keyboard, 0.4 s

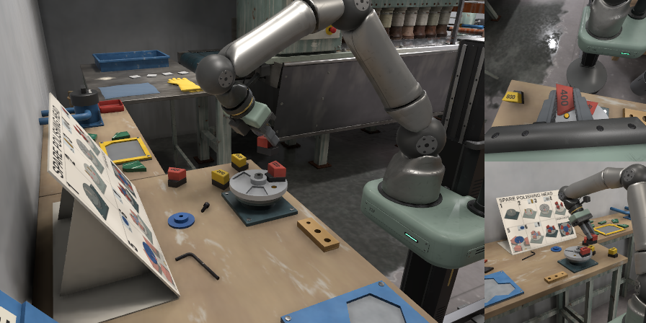R 64 320 845, 51 75 43, 64 0 -77, 25. Base. Camera 471, 0 41 91, 100 -1 0

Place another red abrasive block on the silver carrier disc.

> a4 f1 s9 q16 x25
